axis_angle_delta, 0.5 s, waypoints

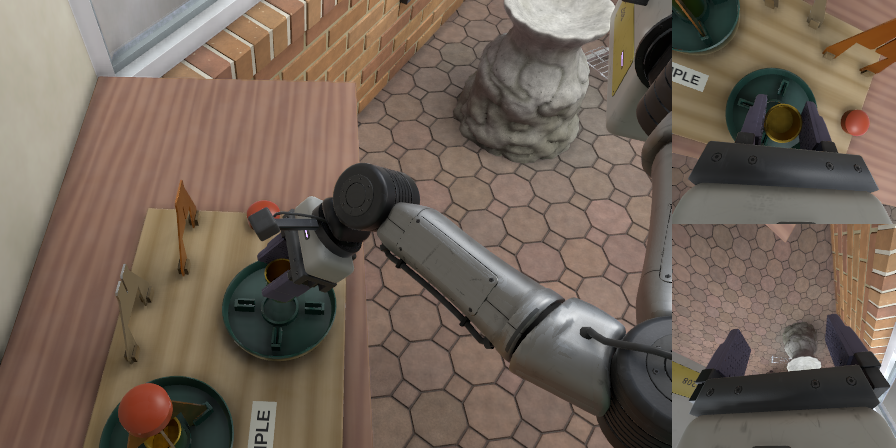R 444 -47 1037, 2 3 -100, 90 -44 1, 94. L 464 502 870, 59 31 -74, 46 -89 0, 41. Base. Camera 309 840 1496, 14 -56 -81, -96 -29 4

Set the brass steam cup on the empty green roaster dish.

right position: 0.0 0.0 0.0
left position: 0.1 1.4 -1.5; rotation: 0.00 0.00 1.00 4.0; gripper: 0.1
base: 0.0 0.0 0.0
